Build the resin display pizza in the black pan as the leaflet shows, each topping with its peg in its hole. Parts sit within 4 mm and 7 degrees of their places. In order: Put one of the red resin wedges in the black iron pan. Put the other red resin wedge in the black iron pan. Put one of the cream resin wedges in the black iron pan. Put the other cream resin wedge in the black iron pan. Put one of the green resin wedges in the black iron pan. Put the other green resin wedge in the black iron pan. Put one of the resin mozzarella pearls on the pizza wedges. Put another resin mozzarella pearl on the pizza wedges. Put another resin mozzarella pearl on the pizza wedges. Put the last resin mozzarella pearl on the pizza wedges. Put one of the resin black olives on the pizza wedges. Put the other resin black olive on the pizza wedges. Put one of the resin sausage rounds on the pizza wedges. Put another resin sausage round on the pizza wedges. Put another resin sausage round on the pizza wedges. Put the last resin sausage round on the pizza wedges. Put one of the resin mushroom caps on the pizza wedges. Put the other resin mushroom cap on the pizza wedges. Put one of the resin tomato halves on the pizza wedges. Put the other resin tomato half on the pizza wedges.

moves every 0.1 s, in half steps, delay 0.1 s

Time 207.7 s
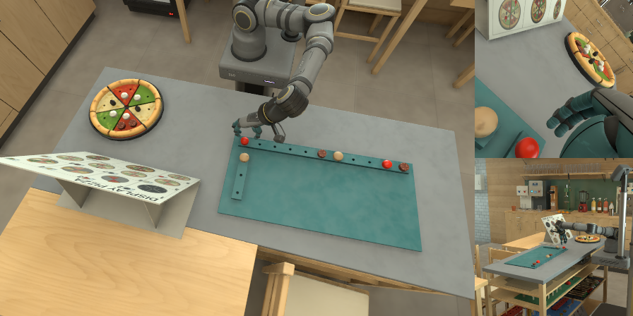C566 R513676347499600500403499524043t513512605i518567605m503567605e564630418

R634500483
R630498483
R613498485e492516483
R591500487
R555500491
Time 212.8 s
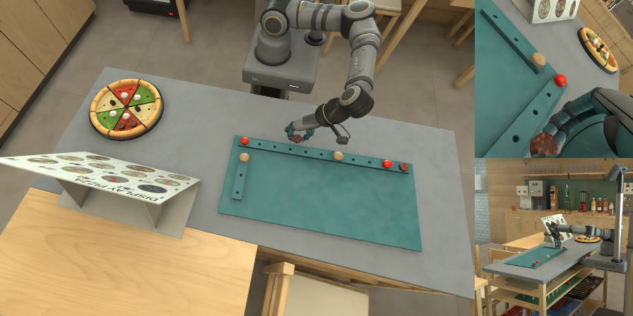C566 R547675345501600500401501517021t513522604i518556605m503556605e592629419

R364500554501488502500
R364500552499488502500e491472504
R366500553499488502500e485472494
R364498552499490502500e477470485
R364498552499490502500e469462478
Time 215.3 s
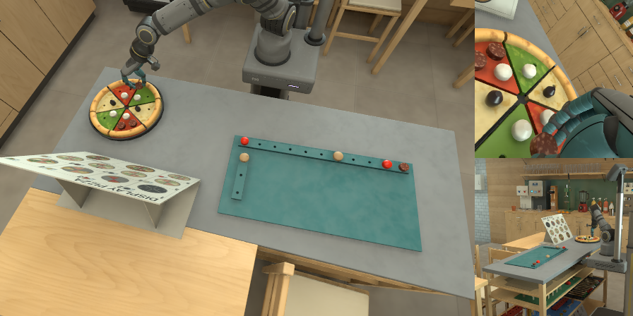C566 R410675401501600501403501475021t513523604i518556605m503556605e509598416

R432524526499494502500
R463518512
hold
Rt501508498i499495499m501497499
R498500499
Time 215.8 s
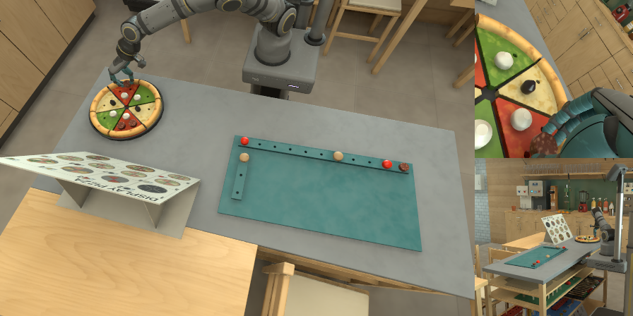C566 R399679406500600501404500472021t513523604i518556605m503556605e497605419

hold
Rt500508498
R500510500
R502522501498500501500
R502528501
R500526500t500509498i500494498
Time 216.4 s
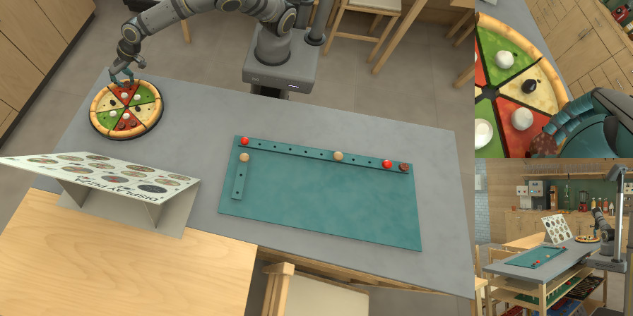C566 R399681406500600500404500472021t513522604i517556605m504556605e496605420

R501520498t500510498
R501516498m500496499
R500512500
R498512499t501512497i499493499
Ri499493498
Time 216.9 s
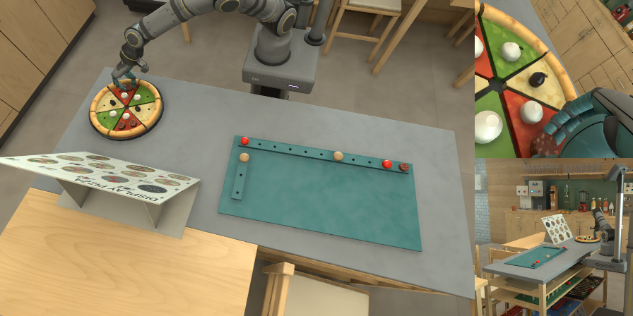C566 R399685406499600499404499472021t513522605i518556605m504556605e495606420

hold
Rt502513497
hold
R500500500
hold
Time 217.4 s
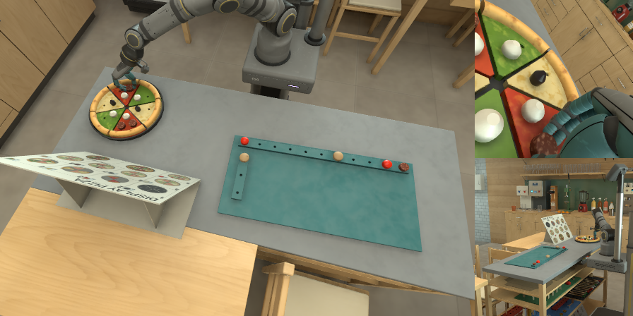C566 R399686406500600499404499472021t513522605i517556605m503555605e494607420

Rt501506498i500496499m500498499
R500498500t499500500i500499500m500499500
Rt500499500i500501500m500501500
Rt500498500i500502500m500502500
R500494500t500498500i500502500m500503500
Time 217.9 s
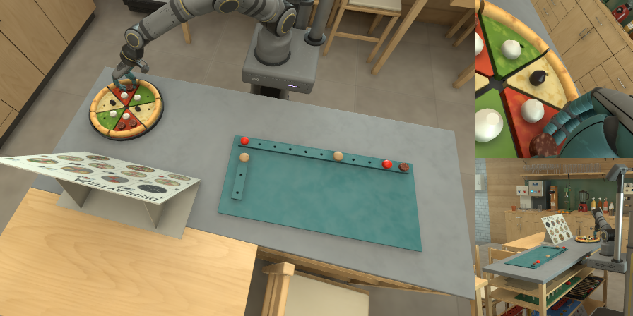C566 R399685406499600499404499472024t513520605i517558605m503557605e495607420

R500484500t500497500i500503500m500503500
R500472500t500492500i500508500m500509500
R501458498t500492500i500508500m500509500
R513452491501496498500
R535454479500490500500
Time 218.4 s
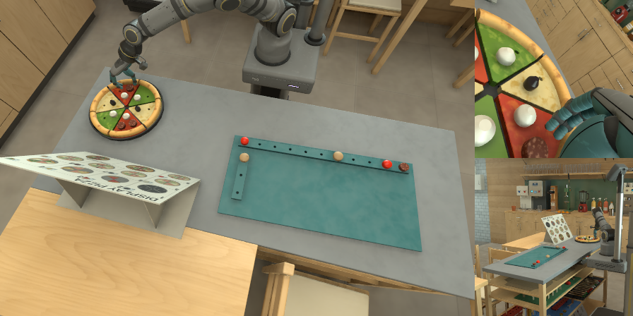C566 R399681406499600499404499472040t513513605i517565605m503566606e496605420

R565468463500484500500t500499500
R594482448500478500500
R614492437501474498500e572448508
R624498432502470499500
R626500432502470499500
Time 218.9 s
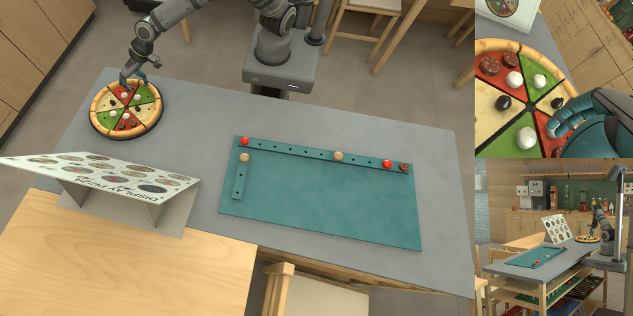C566 R415675397499600499409499460043t513511605i517567605m503567606e506596422

R628500433501470498500
R629500435501470498500
R629500435501470498500
R630500438501470498500
R630500438501472498500
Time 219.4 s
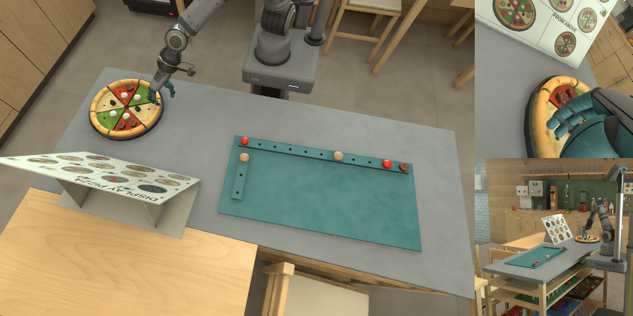C566 R444675381499600500421499439043t513511605i517567605m503567606e522586428

R630500440500472500500
R632502440501472498500
R632500440501470498500
R631500442501472498500
R633500445501472498500
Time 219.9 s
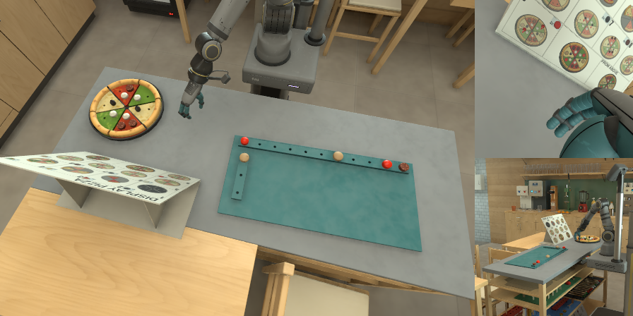C566 R468675370499600500433500426043t513511605i517567605m503567606e530583434

R635500445500472500500
R634498447498472499500
R636498448499472498500
R635498450501472498500
R637500452501472498500
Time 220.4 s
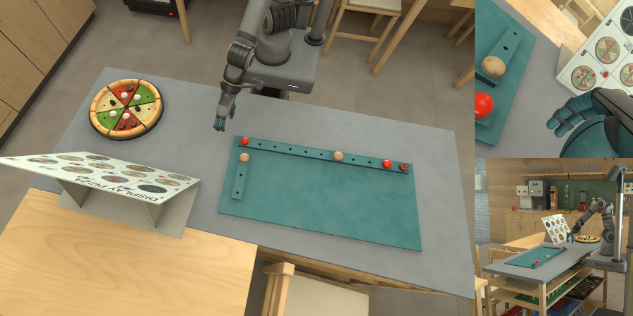C566 R496675358500600500449499414043t513511605i517567605m503567606e535582438

R636500454500472500500e531500494
R638498455500472500500e536502490
R638498456500472500500e540504484
R638498456501472498500e539506482
R637500458499472498500
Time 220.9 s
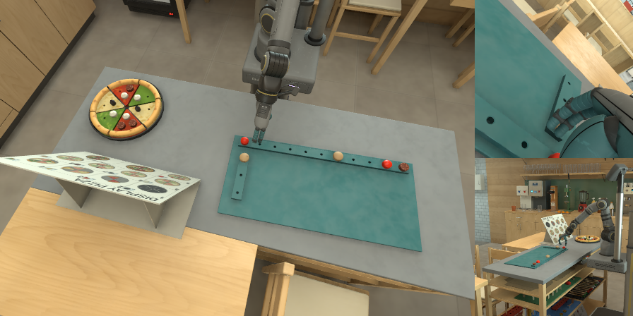C566 R524675348499600500467500405043t513511605i517567605m503567606e542582436

R638500461499472498500
R638500463501472498500
R638500463500472500500
R640500463500470500500
R639500465501470498500
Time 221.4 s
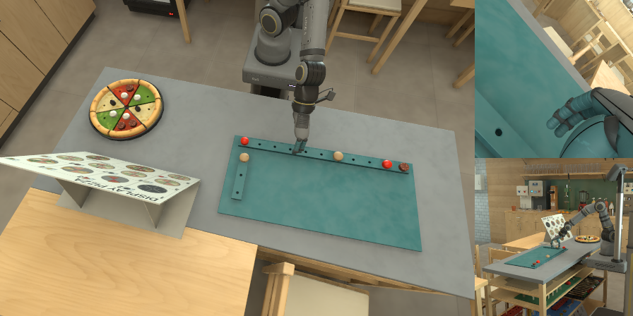C566 R556675339499600500489500401043t513511605i517567605m503567606e552586430

R639500467499472498500
R638500469499472498500
R640500470499472498500
R639498472501472498500
R641498474500470500500
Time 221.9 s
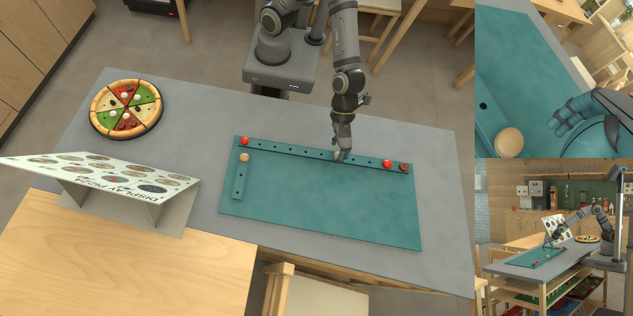C566 R585676332500600500509500400043t513511605i517567605m503567606e561591424

R639498474500470500500
R640500476499470498500
R640500476499472498500
R640500478499472498500
R639502480501472498500
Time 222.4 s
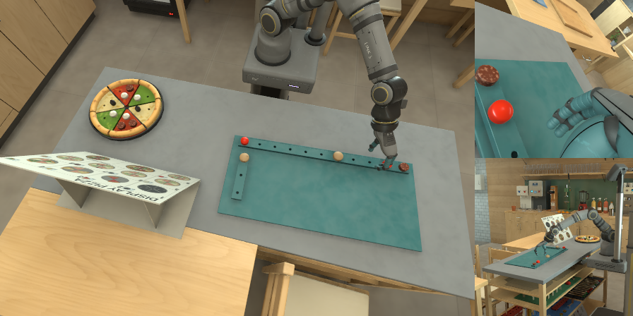C566 R612676327499600500528500404043t513511605i517567605m503567606e568599417

R626506482501474498500
R606512487499476498500
R573512492498484499500
R539508495498490499500
hold
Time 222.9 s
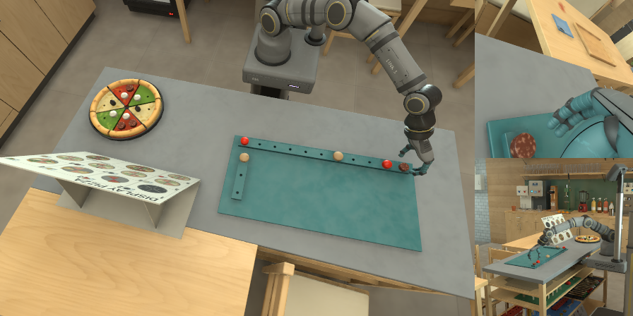C566 R635677324499600500543501410043t513511605i517567605m503567606e576613409

R502500499
hold
hold
R498514499t500503500i500498500m500497500
R498526499t500506500i500495500m500495500
R498536499m500495500
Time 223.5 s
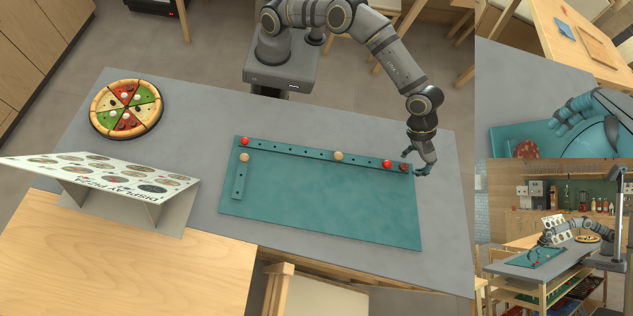C566 R636678323500600500544500410043t513512605i517566605m503567606e577615408

R498534499501500498500t500505500i501496500m500494500
R498526499t500505500i501496500m500494500
R498518499i500496500m500494500
Rt500505500i500496500m500494500
Rt500505500i500496500m500494500
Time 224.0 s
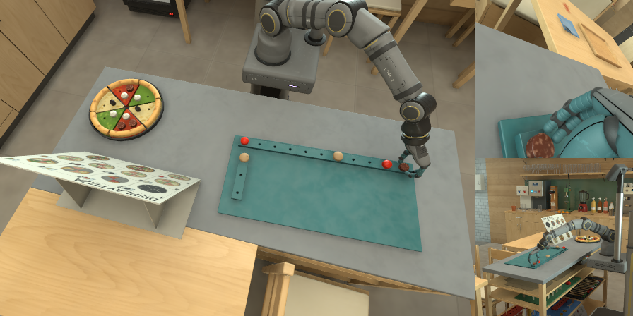C566 R636685323500600500544500410026t513519605i518559605m503557606e577617407

Rt500500499i500496501m500494500
Ri500496500m500499499
Rt500505499i500499500m500498499
Rt501512498i500497498m500497498
R498494501t501515497i500495498m500496499
R500482500t501512498
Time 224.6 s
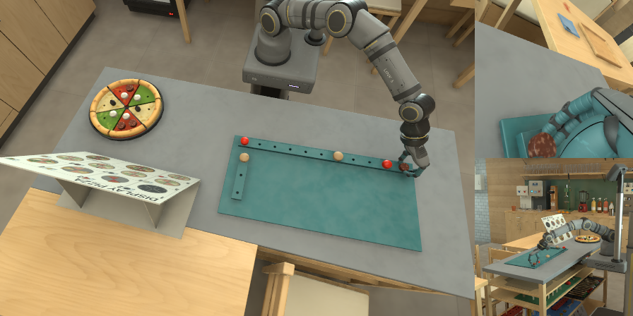C566 R636685323500600500544500410022t513521604i518556605m503554605e577617407

R492464500500502500500t500510498i499495499
R479448502
R449446504500508500500t500509498
R410458509500512500500
R380472513500518500500e457422540
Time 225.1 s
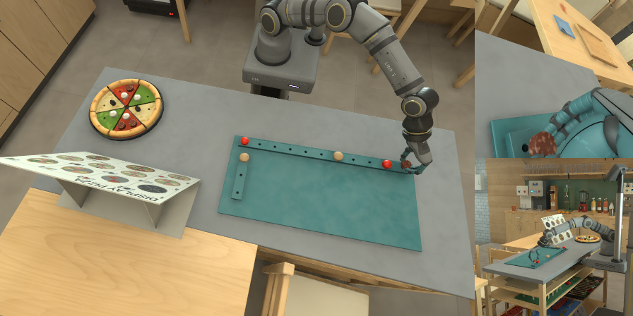C566 R633678324500600500543500410021t513522605i517557605m503554606e575613409

R362486516500520500500t500510497i500494498m501495498e452424542
R357494519500520500500t500512497i500493498
R355498518500520500500t500513497i500492498m501494498
R353498520502520501500
R354498522502520501500
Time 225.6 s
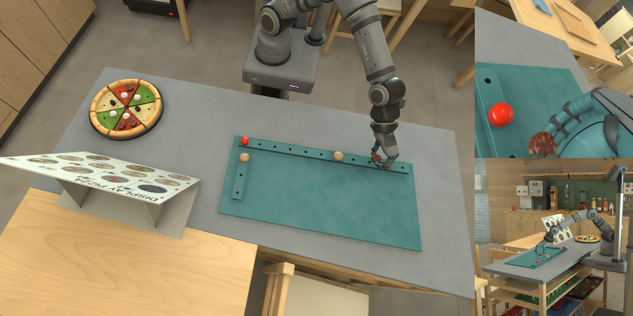C566 R606675327501600499531499405021t513522604i518556605m503554606e565597417

R353498524501520502500
R355500525501520502500
R357500527502520501500
R357500527502520501500
R356500529500518500500t501511497i500494498m500495498
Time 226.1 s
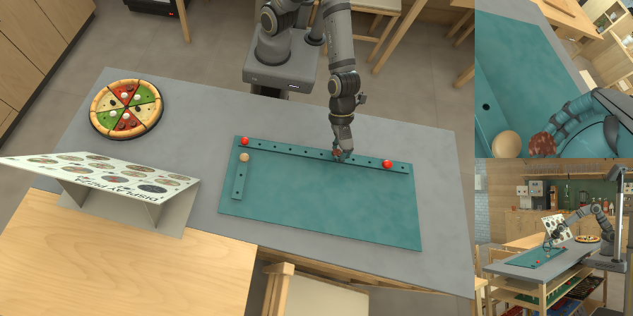C566 R577675332500600500517500401021t513522605i518556605m504554606e553589423

R356500529500518500500t500510497m500496498
R356500531502520501500
R358498532502520501500t501511497m500495498
R359500534502520501500t501513497i499493498
R358500536500518500500t501511498i499494499
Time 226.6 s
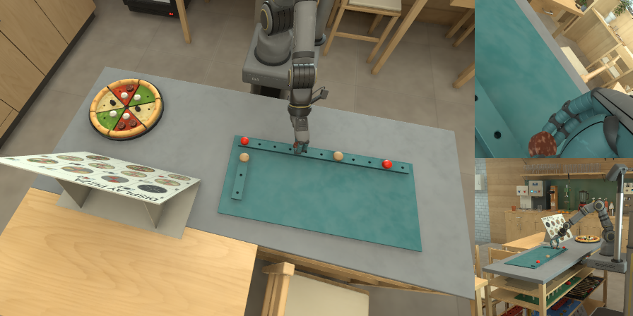C566 R544675339501600500502500400021t513522604i518556605m503554605e540584431

R358500538500518500500t500509498i499495499m500496499
R358500538499518502500
R359500540501520502500t500511497i500494498
R359500540502520501500t501512497i500493498m501495498
R361500543502520501500t501513497i500492498
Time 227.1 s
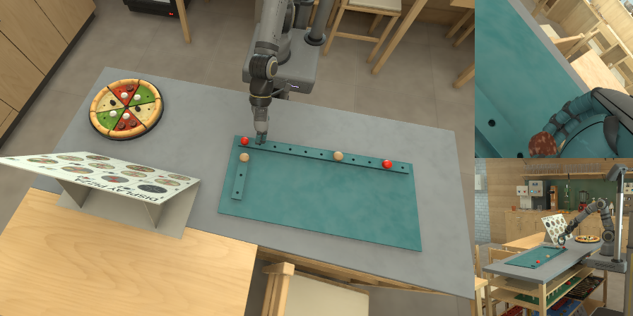C566 R515675348500600500488500401021t513522604i518556605m503554606e533583435

R361500543500518500500
R362500545499518502500
R361500547500518500500
R361500547500518500500
R361500549500520500500
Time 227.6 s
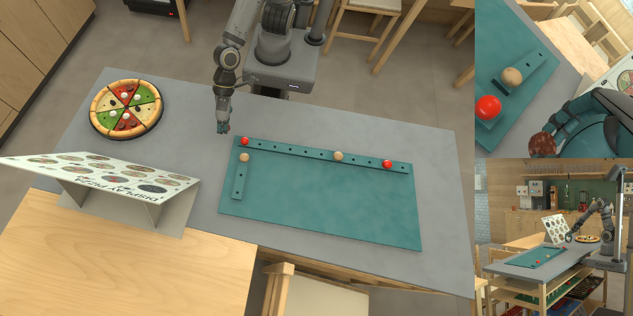C566 R489675356500600500476500403021t513522605i518556605m504554606e529583435

R365502550499520502500
R364500552499520502500e464516475
R365500555501518502500
R365500555502520501500
R367500557500520500500
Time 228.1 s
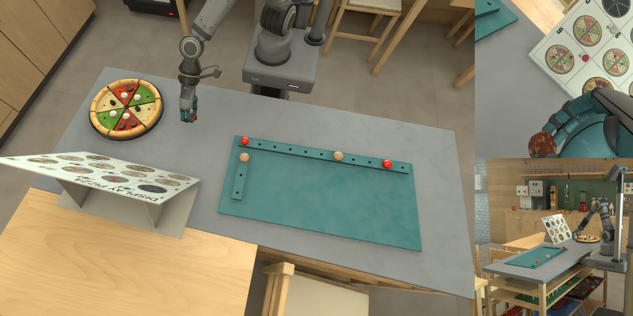C566 R461675367500600500463500407021t513522605i518556605m504554606e521586431

R367500557500520500500
R368500560499520502500
R368500560499520502500
R370500562499520502500
R370500562500520500500
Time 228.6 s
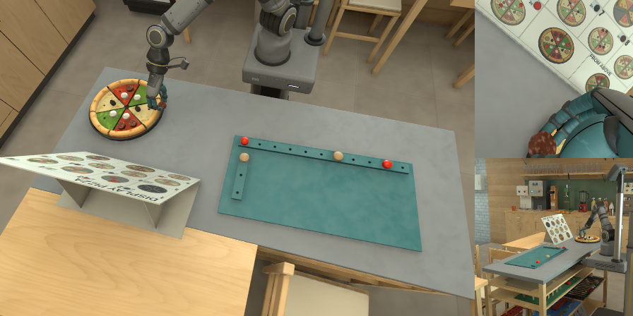C566 R434675380500600500450500413021t513522605i518556605m504554606e509592426

R370500562500520500500
R371500565499520502500
R373502565499520502500
R375504566499520502500
R387512559499518502500
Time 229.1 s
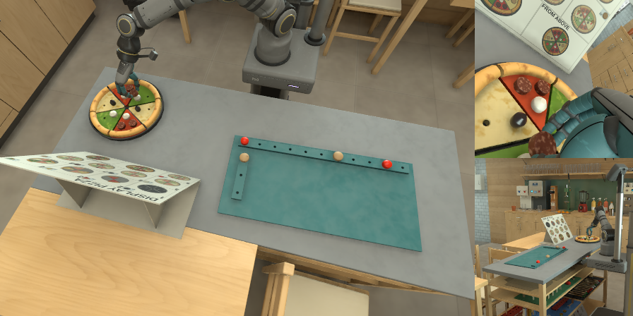C566 R407675393501600500439500421021t513522605i518556605m504554606e494604426

R408522551499516502500
R438526534
R466518517
hold
Rt500509498i499495499m500496499
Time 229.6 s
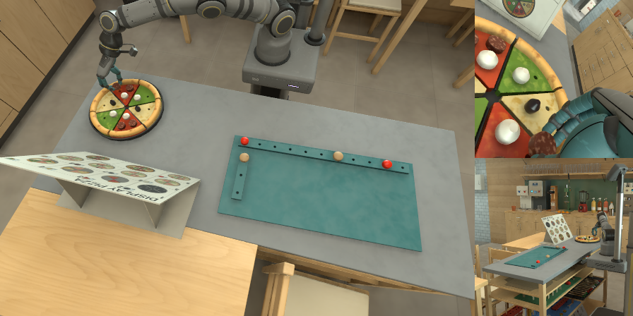C566 R389679403501600500431500427021t513522605i518556605m504554606e481619430

hold
hold
hold
hold
R502498499
hold
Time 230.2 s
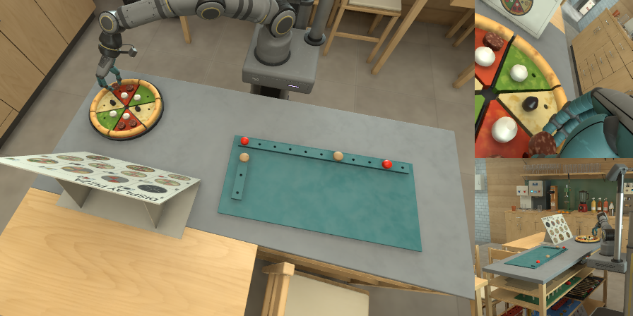C566 R389679403500600499431500428021t513522605i518557605m503554606e481619430

hold
hold
R502512501502502501500
R501522502
R501528502
R502526501
